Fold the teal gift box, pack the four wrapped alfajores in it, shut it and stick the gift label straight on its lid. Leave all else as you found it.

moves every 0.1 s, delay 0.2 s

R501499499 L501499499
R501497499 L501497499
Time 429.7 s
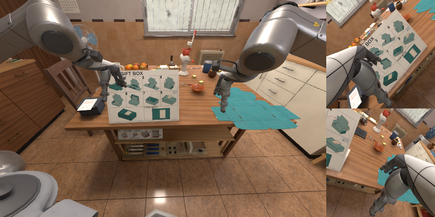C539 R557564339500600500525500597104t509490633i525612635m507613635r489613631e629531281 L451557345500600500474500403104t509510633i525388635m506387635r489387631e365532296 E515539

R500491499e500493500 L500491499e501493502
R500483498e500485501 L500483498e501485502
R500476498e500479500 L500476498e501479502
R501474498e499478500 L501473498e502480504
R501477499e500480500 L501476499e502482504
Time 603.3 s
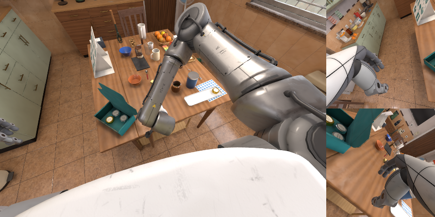C558 R497643325520595522455489589067t512509634i525593635m507592635r489543571e530540346 L375590275501600500582499442043t514479634i525420635m507420635r489419632e359516184 E485558

R552504535500510502500e562490502
R554503533500510502500
R555503531500510502500
R554504531499510502500
R554504532499510502500
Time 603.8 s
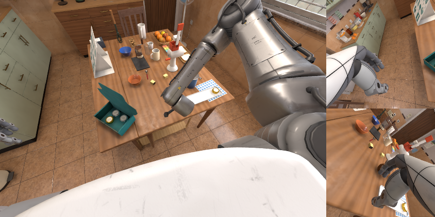C558 R523645345521596517473489596067t512509634i525593635m507592635r489543571e563533348 L374589275501600500582500442043t514479634i525420635m507420635r489419632e359516183 E485558

R554503531500510502500e557496482
R555503531500510502500e564503476
R556504532500510502500e558504474
R556504532500510502500e551504473
R554504531500510502500e538503477
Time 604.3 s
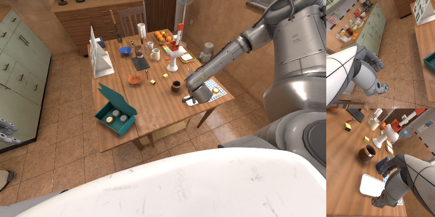C558 R552648362520597512492490599067t512509634i525593635m507592635r489543571e594530340 L374589275501600500582499442043t514479634i525420635m507420635r489419632e359516183 E485558

R554504531500510502500
R554503532500509502500
R554503532500509502500
R554503531500510502500e515507489
R554503531500510502500e514510490
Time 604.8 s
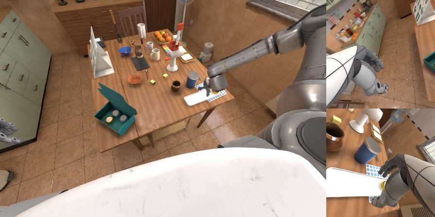C558 R578650378518598507509491599067t512509634i525593635m507592635r489543571e612530329 L374589275501600500582500442043t514479634i525420635m507420635r489419632e359516183 E485558

R555503531500510502500
R542502524500508502500
R519500512
hold
hold
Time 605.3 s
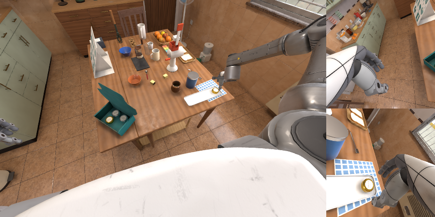C558 R608653396515599502528494596067t512509634i525593635m507592635r489543571e617534325 L374589275501600500582500442043t514479634i525420635m507420635r489419632e358516183 E485558

hold
hold
hold
R500500499
hold
